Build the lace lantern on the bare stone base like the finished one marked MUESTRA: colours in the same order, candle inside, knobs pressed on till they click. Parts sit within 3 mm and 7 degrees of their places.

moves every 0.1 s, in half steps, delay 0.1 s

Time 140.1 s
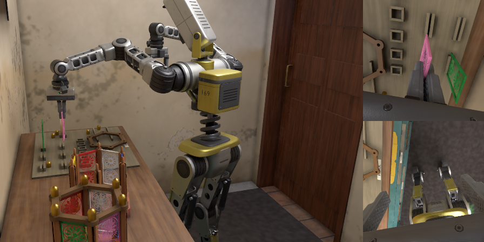C518 R470580692500600500573500568110e525540736 L376615614499600500402499481004e434544654

L550466413499522499500e498456472
L550466413499522499500
L550466413500522500500
L550466413500522500500
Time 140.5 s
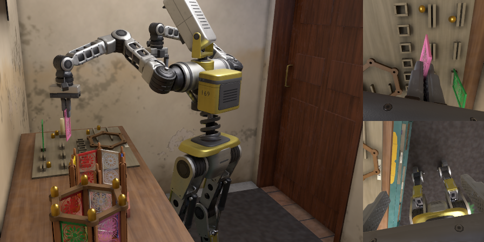C518 R470580692500600500573500568110e525540736 L388606592499600500400499500004e433534647

L550466413499520499500
L550466413499520499500
L550466413500522500500e495456443
L550466413500522500500e497456439
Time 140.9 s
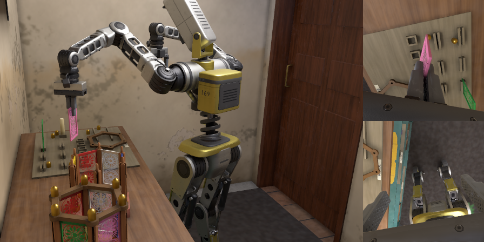C518 R470580692500600500573500568110e525540736 L399599573499600500401499516004e431525636

L550466413500522500500e498462438
L547466413499522499500e500464436
L547466413497522500500
L550466413499520501500
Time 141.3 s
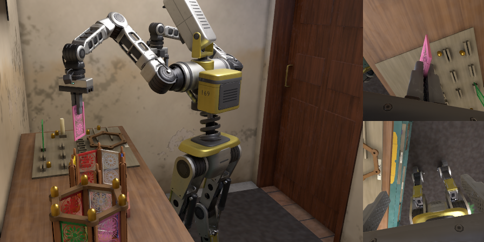C518 R470580692500600500573500568110e525540736 L410591553499600500405499532004e431516621

L550464413500520500500
L550466413499522499500
L548468412499522499500
L548468412500520500500
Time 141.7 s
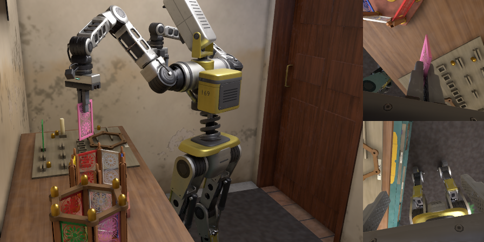C518 R470580692500600500573500568110e525540736 L420584536500600500411500545004e434511605

L550472413500520500500
L550478410500522500500e498512426
L551484409499522501500e480532428
L550488407497522500500e480538422
